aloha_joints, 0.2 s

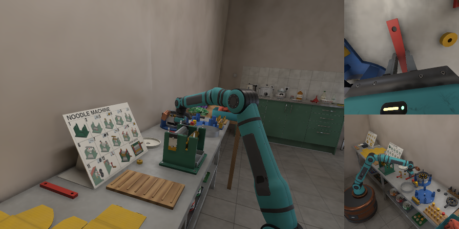R joints 44 27 79 0 74 -36, 680 -588 15, 0 1 -100, 13 99 1, 21. Base. Camera 333 782 455, 28 -94 -21, -95 -30 8
[0.761, 0.474, 1.370, 0.004, 1.298, -0.633, 0.19, 0.000, 0.000, 0.000]

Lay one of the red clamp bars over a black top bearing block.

[0.759, 0.460, 1.362, 0.004, 1.321, -0.631, 0.01, 0.000, 0.000, 0.000]
